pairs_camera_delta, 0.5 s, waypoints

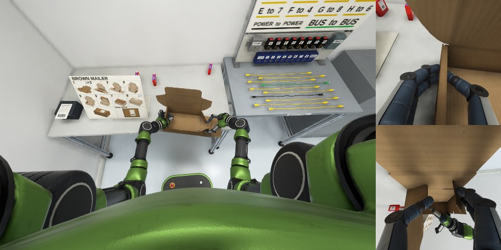R 133 -3 938, -73 23 65, -3 93 -37, 49, tips 0 -18 141, 12 44 151, -12 52 151. L -150 -73 988, 7 -48 88, 100 9 -3, 3, tips 0 16 143, 12 -4 146, -12 -4 147. Base. Camera 1678, 0 -42 -91

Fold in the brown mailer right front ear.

R: position x=-3 y=-1 z=+1 rotation rx=+0.0 ry=-1.0 rz=+0.5 grip=+18 thumb thumb_x=+0 thumb_y=-25 thumb_z=+5 index index_x=+0 index_y=-2 index_z=-5 middle middle_x=+0 middle_y=-11 middle_z=-5 | L: position x=+2 y=+2 z=+4 rotation rx=+3.1 ry=+0.7 rz=+0.3 grip=-3 thumb thumb_x=+0 thumb_y=-21 thumb_z=-10 index index_x=+0 index_y=+19 index_z=-11 middle middle_x=+0 middle_y=+23 middle_z=-13 | base forward=+0 left=+0 turn_left=+0.0
